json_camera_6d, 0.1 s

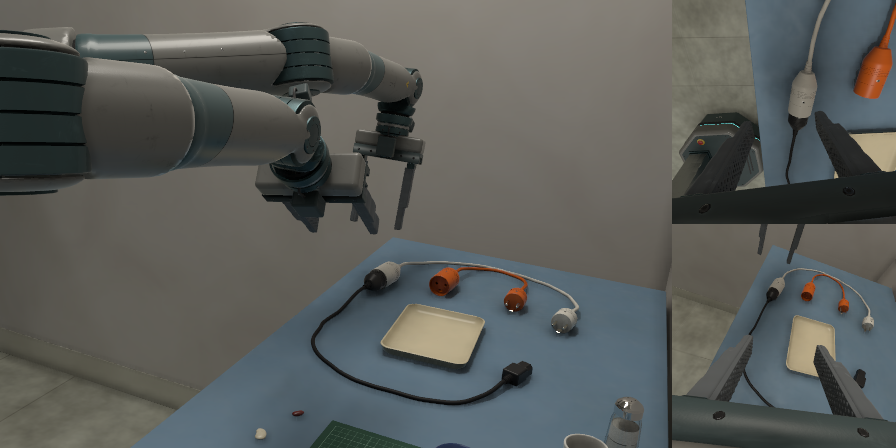R 9 -2 998, 26 38 89, 95 3 -30, 76. L 79 -9 1389, -17 98 9, 95 19 -24, 76. Camera 1330, 7 -95 -30
{"right": {"position": [0.009, -0.002, 0.998], "rotation": [0.136, -0.924, 0.358, 0.955, 0.026, -0.296], "gripper": 0.076}, "left": {"position": [0.079, -0.009, 1.389], "rotation": [0.248, -0.048, 0.967, 0.954, 0.186, -0.236], "gripper": 0.076}}

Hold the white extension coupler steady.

{"right": {"position": [0.018, -0.009, 1.042], "rotation": [0.274, -0.938, 0.212, 0.887, 0.161, -0.433], "gripper": 0.076}, "left": {"position": [0.106, 0.030, 1.396], "rotation": [0.425, 0.010, 0.905, 0.886, 0.200, -0.419], "gripper": 0.076}}
